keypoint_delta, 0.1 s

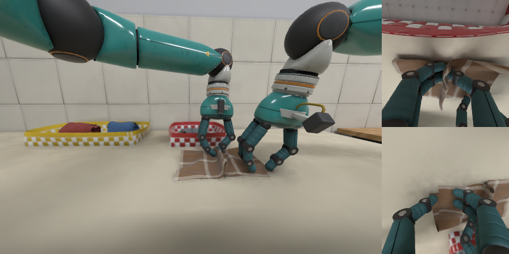R 150 133 253, -15 98 15, -99 -15 -7, 29, tips 0 -24 146, 12 22 147, -12 22 147. L 67 137 332, -3 99 -16, 100 4 7, 0, tips 0 8 143, 12 -8 144, -12 -8 145. Base. Head -3 12. Camera 934, 0 21 98, 100 0 0

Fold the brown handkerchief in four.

R499502499494500499503501499t500501500i500500500m500500500 L500500500t500493497i500506498m500506498 B500500500
